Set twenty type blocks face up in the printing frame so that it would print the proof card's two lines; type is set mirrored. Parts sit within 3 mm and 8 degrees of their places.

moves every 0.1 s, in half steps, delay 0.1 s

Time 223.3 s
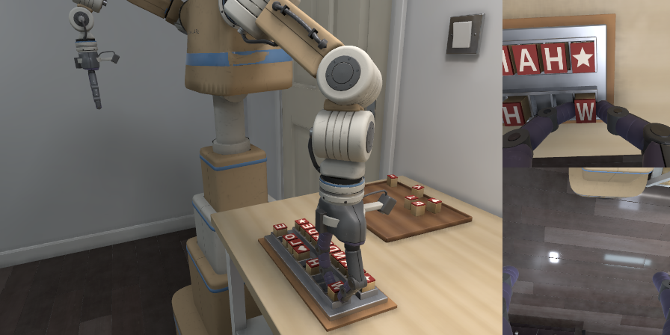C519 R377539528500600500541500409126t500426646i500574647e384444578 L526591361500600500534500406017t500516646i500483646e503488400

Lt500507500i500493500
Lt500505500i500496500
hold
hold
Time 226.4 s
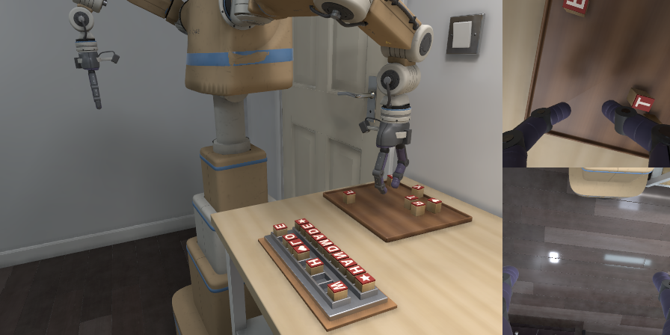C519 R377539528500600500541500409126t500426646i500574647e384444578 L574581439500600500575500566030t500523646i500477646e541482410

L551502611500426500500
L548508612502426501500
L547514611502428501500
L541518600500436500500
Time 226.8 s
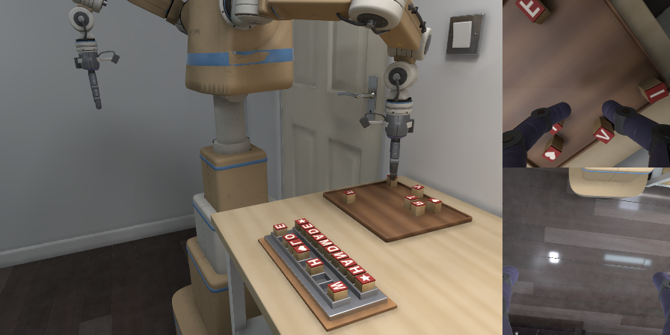C519 R377539528500600500541500409126t500426646i500574647e384444578 L585582462500600500529500596030t500523646i500477646e558485426

L532518579500448500500
L519514555501464498500
L509506527501482498500
hold
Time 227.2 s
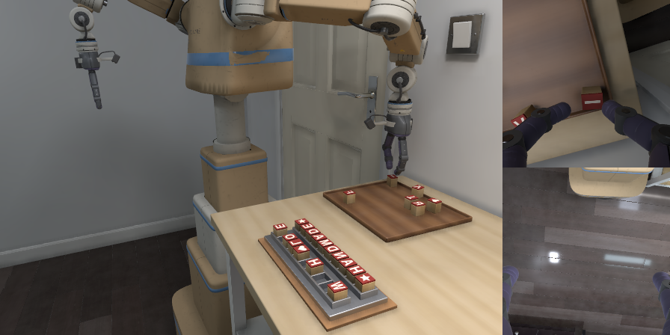C519 R377539528500600500541500409126t500426646i500574647e384444577 L592586477499600500493500600030t500523646i500477646e568488441

hold
hold
L501498503
hold
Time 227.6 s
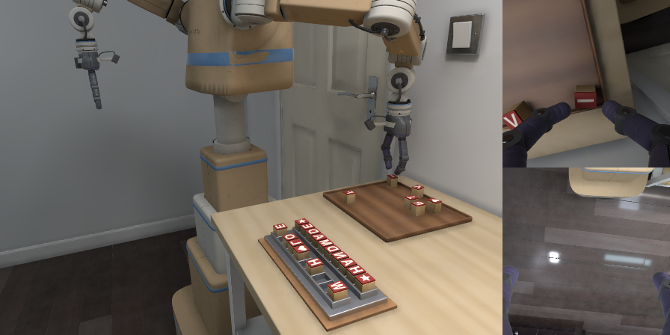C519 R377539528500600500541500409126t500426646i500574647e384444577 L592587479500600500488500599030t500523646i500477646e568489442

L501506503
L500518500500502500500
L500526500
L502526501
L500520500t500495500i500505500
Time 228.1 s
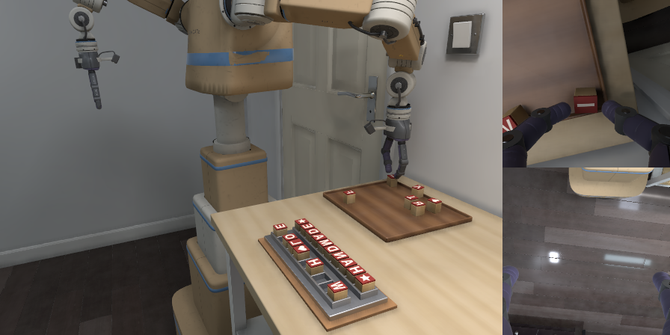C519 R377539528500600500541500409126t500426646i500574647e384444577 L592590479500600500489500599030t500523646i500477646e568490443

L501510503
Lt500495500
Lt500498499i500503499
Lt500493497i500510496
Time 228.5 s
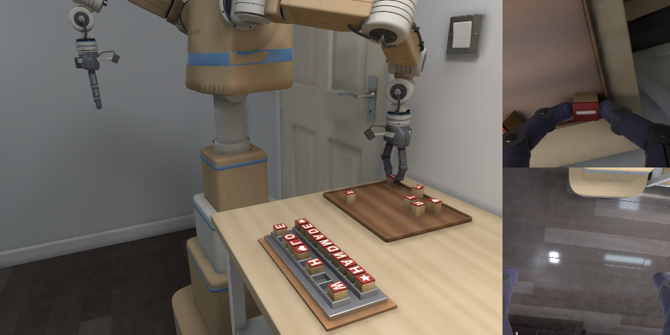C519 R377539528500600500541500409126t500426646i500574647e384444577 L592593479500600500489500599022t500519646i500481647e568492443

Lt500489495i500517493
Lt500488496i500518493
Lt500487495i500520492
Li500520492
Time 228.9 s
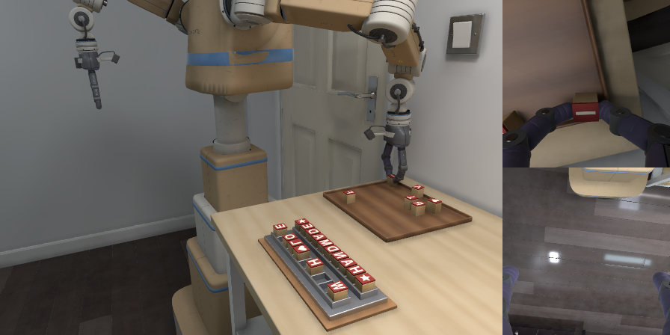C519 R377539528500600500541500409126t500426646i500574647e384444577 L592593479500600500489500599019t500518645i500482646e568492443

L500500500
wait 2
L501498503
Li500519493
L501496503
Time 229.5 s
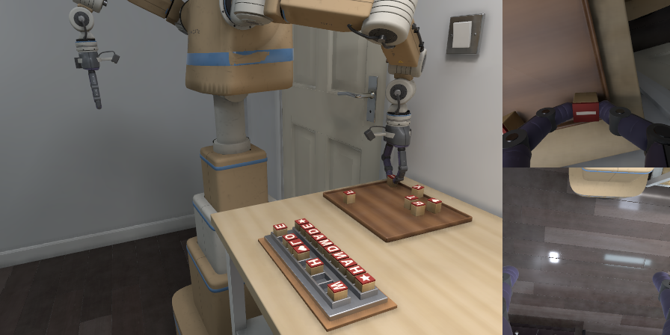C519 R377539528500600500541500409126t500426646i500574647e384444577 L592593479500600500489500599019t500518645i500483646e568492443

L501480503
L501464503
L499450502t500489496i500518493
L499444497i500517493
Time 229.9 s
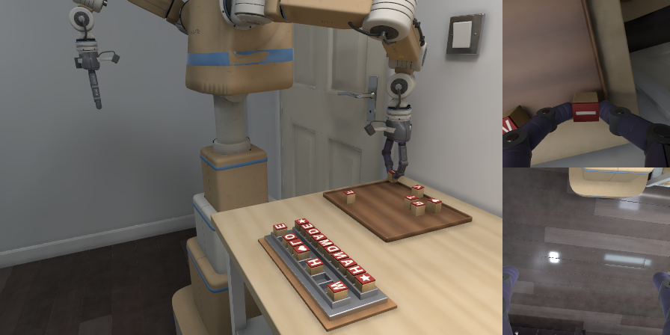C519 R377539528500600500541500409126t500426646i500574647e384444577 L592589479500600501489499599019t500518645i500483646e568490442

L496454482498506499500
L490468461499514502500
L480480429499522502500i500516494
L470486400500530500500
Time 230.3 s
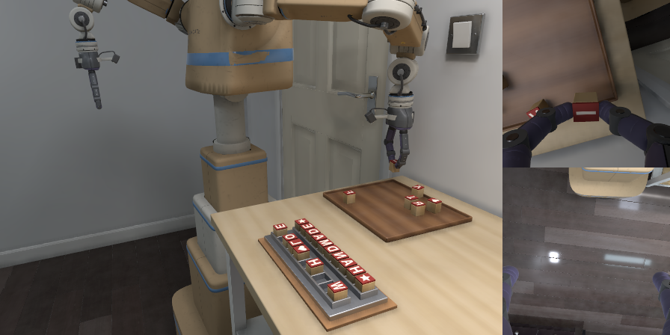C519 R377539528500600500541500409126t500426646i500574647e384444577 L591580473500600500496500600019t500518645i500483646e566486437

L461494383500536500500
L455496381499538502500
L452498382499538502500
L448498382500538500500
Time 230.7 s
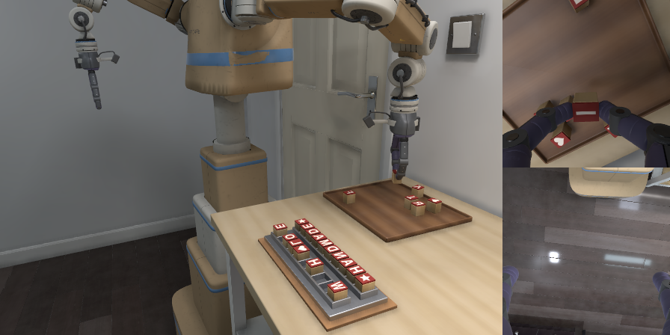C519 R377539528500600500541500409126t500426646i500574647e384444577 L582579448500600500522500598019t500518645i500482646e552483419

L445498382498538499500
L444498386497536501500
L438498388499536502500e407492462
L432498387499538502500e405492467
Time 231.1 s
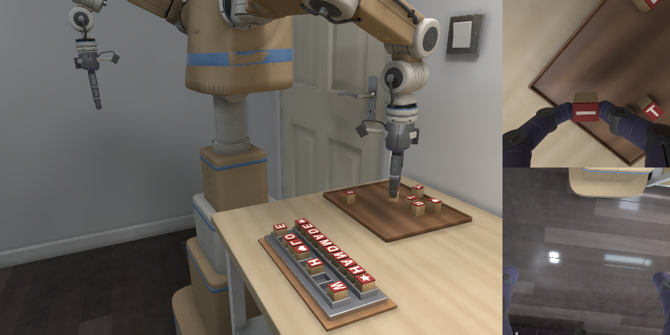C519 R377539528500600500541500409126t500426646i500574647e384444578 L570580423500600500547500588019t500518645i500482646e533480406

L431496393498538499500e410492474
L426496393498538499500
L424496398500538500500
L417498397499540502500
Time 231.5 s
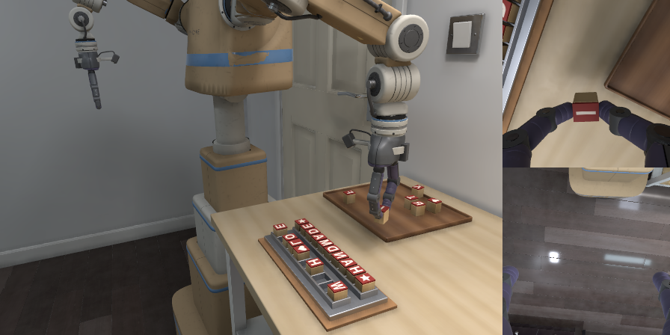C519 R377539528500600500541500409126t500426646i500574647e384444578 L555580400500600500570500572019t500518645i500482646e514478400

L417500402499538502500
L415504403498538499500
L416506413498536499500
L419508421497534501500
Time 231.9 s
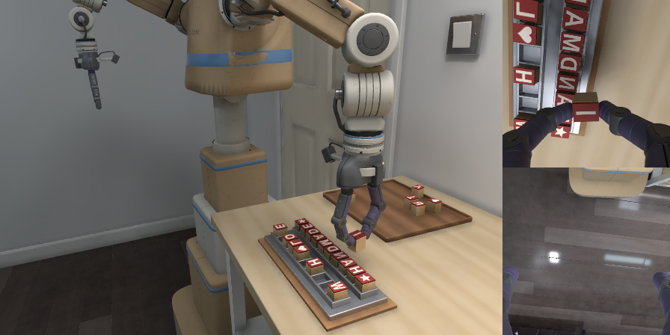C519 R377539528500600500541500409126t500426646i500574647e384444578 L537581379500600500587500550019t500518645i500482646e501477400

L435508438499526502500
L459504461500516500500
L479500480498510499500
hold
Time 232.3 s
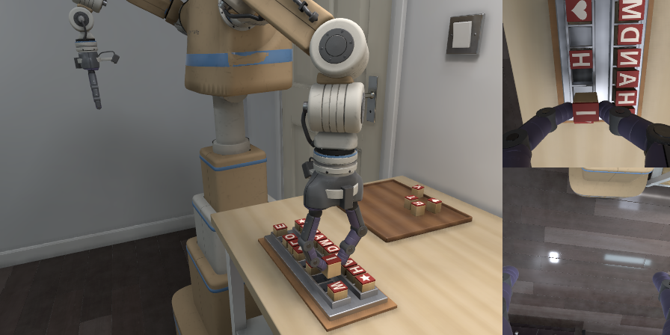C519 R377539528500600500541500409126t500426646i500574647e384444578 L525583367500600501594500534019t500518645i500482646e497478400

hold
hold
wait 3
L502496505
hold
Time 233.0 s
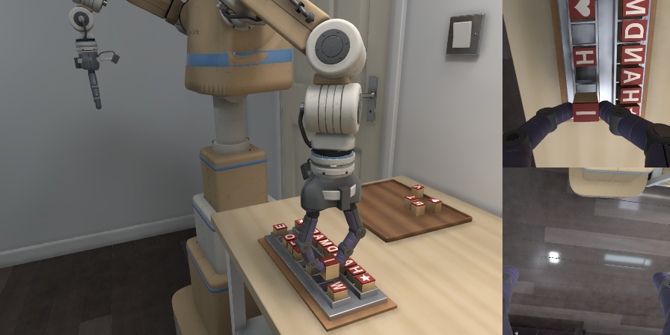C519 R377539528500600500541500409126t500426646i500574647e384444578 L525583367500600500594500533019t500518645i500482646e496478400

hold
hold
L501506503500498500500
L502514505
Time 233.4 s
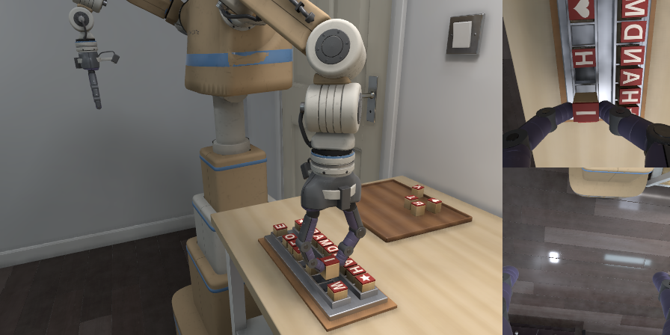C519 R377539528500600500541500409126t500426646i500574647e384444578 L525583367500600500594500533019t500518645i500482646e496478400

L502520505
L501520503
L501520503
L501518503t500492498i500512496
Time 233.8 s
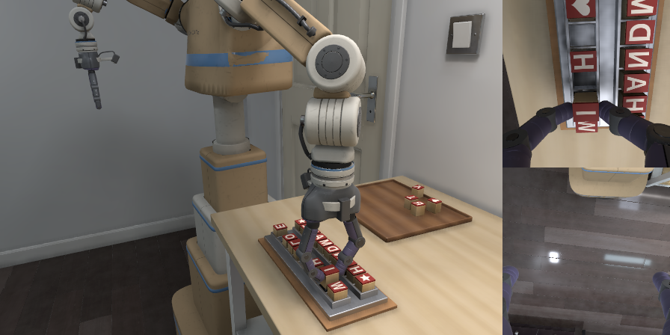C519 R377539528500600500541500409126t500426646i500574647e384444578 L525588367500600500594500534019t500518645i500482646e497481400

L500512504t500498499i500504499
L500504504t500501500i500499500
L501500503t500503500i500497500
Lt500504500i500496500
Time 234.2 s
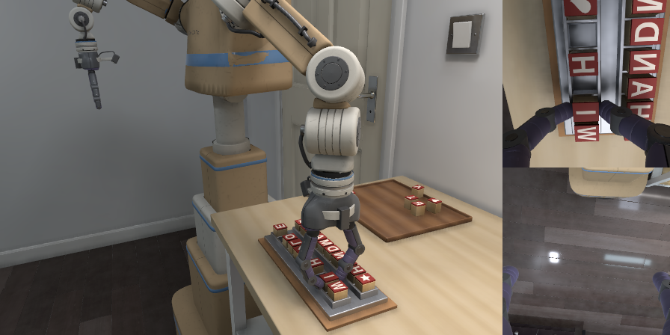C519 R377539528500600500541500409126t500426646i500574647e384444578 L525591367500600500594500534022t500519646i500481646e498483400

hold
hold
Lt500502500i500498500
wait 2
L498494504t500501500i500499500
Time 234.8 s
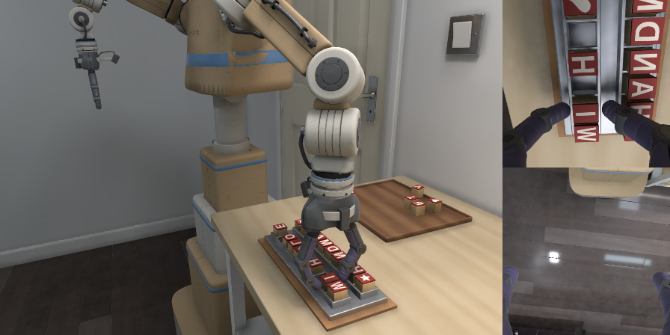C519 R377539528500600500541500409126t500426646i500574647e384444578 L525591367500600500594500534031t500524646i500477646e498483400

hold
L499496502
hold
hold
L501486503
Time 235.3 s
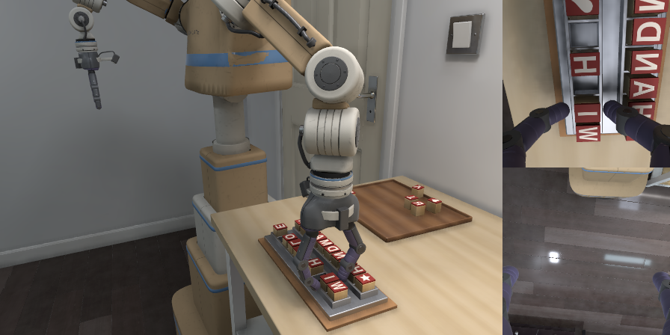C519 R377539528500600500541500409126t500426646i500574647e384444578 L524591367500600500594500534032t500525646i500476646e498483400

L501474503
L500462504
L504458506e487482500
L513466518t500497500i500506499
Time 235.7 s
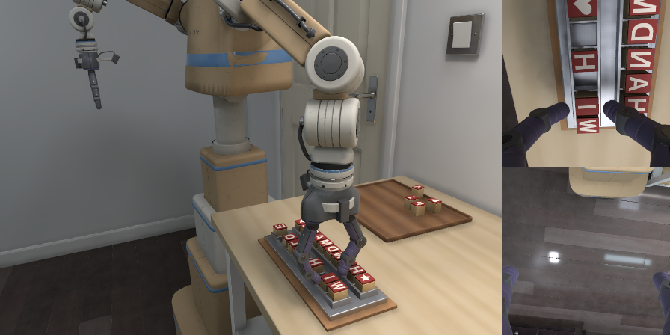C519 R377539528500600500541500409126t500426646i500574647e384444578 L524588367501600500594500534032t500525646i500476646e497480400

L528480534t500501500i500500501
L551488559t500497499i500506499
L567490581t500500501i500499500
L578494594t500500501i500499500
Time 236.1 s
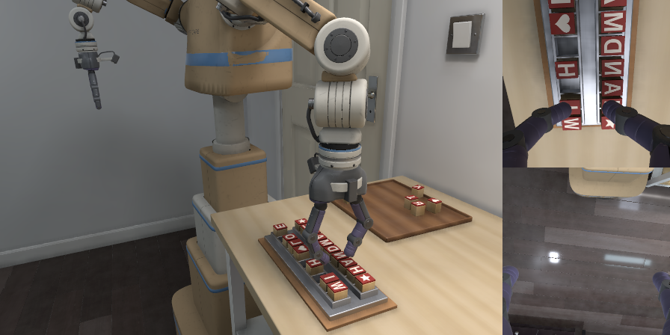C519 R377539528500600500541500409126t500426646i500574647e384444578 L528582372501600500594500534030t500524646i500478646e495478400

L581496597
L584498599502500501500
L583498598
L583496598
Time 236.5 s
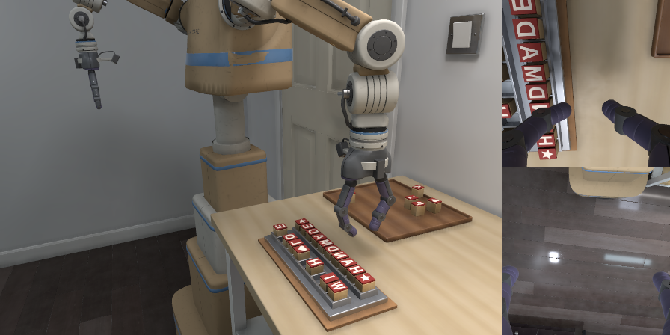C519 R377539528500600500541500409126t500426646i500574647e384444578 L547582393500600500594500534030t500524646i500478646e504480400

L583496601
L583496601
L583498598
L581502597
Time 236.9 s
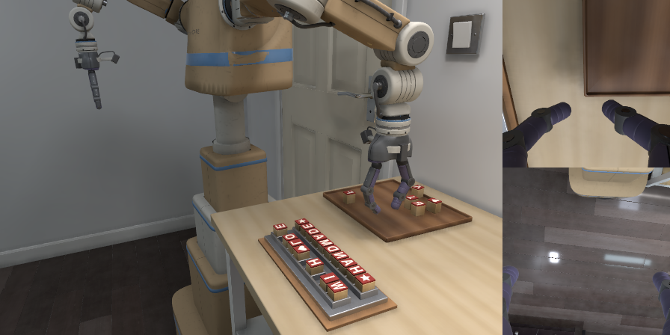C519 R377539528500600500541500409126t500426646i500574647e384444578 L564581413500600500594500534030t500524646i500478646e522482402

L583508598
L578514594500502500500
L575518587
L557516569
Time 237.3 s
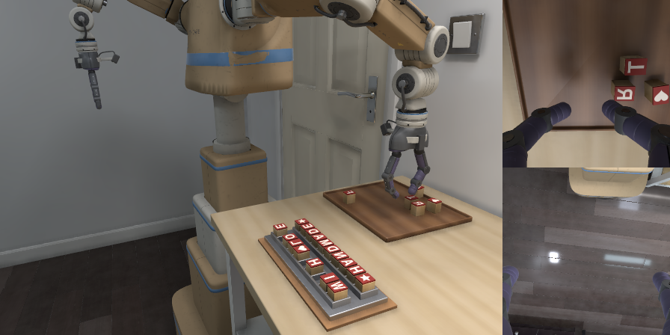C519 R377539528500600500541500409126t500426646i500574647e384444578 L581584433500600500594500534030t500524646i500478646e544482413

L538510549
L518504522
L507500508
hold
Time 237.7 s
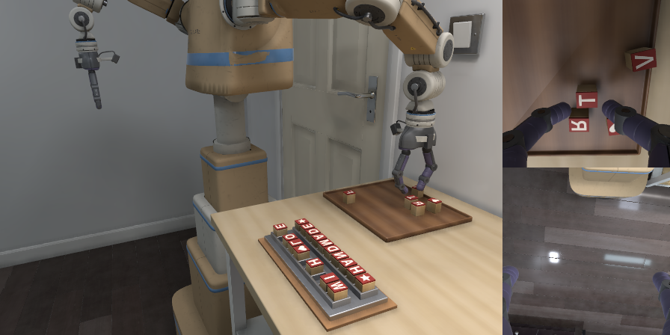C519 R377539528500600500541500409126t500426646i500574647e384444577 L590586444500600500594500533030t500524646i500478646e555483421

hold
hold
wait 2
L502498501
hold
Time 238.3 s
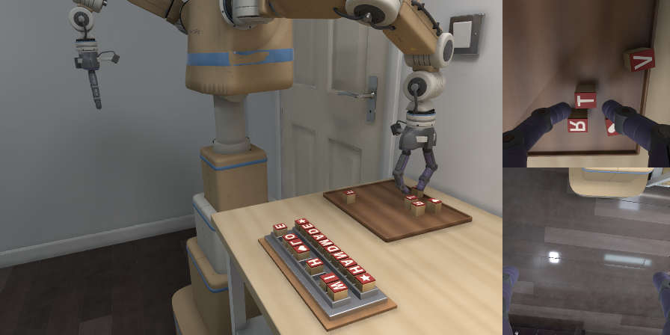C519 R377539528500600500541500409126t500426646i500574647e384444578 L590586444500600500594500533030t500524646i500478646e555483421

hold
hold
L499512502
L499524502
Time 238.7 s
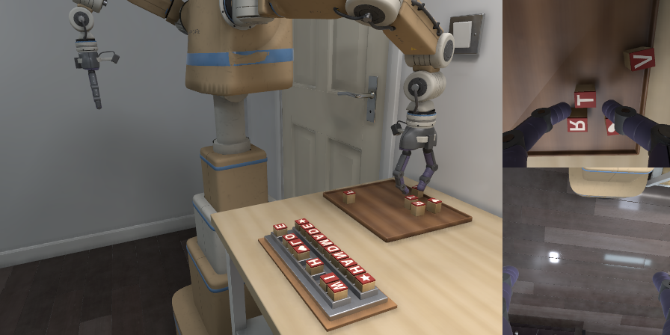C519 R377539528500600500541500409126t500426646i500574647e384444578 L590587444500600500594500533030t500524646i500478646e555483421

L499526502
L499522502t500494499i500505500
L501514503
L501506503t500495500
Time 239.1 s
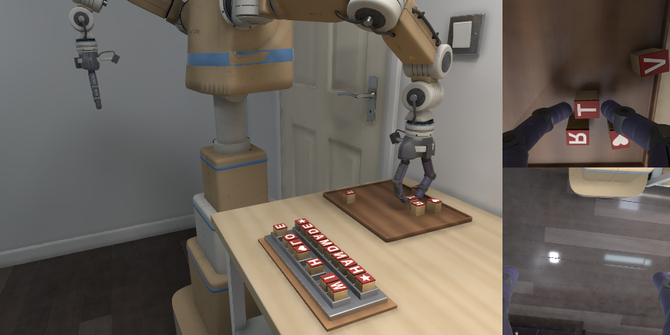C519 R377539528500600500541500409126t500426646i500574647e384444578 L590592443500600500594500533025t500521646i500479646e556485423

L501500503t500497499i500505498
Lt500492497i500513495
Lt500487495i500519492
Lt500488495i500517493
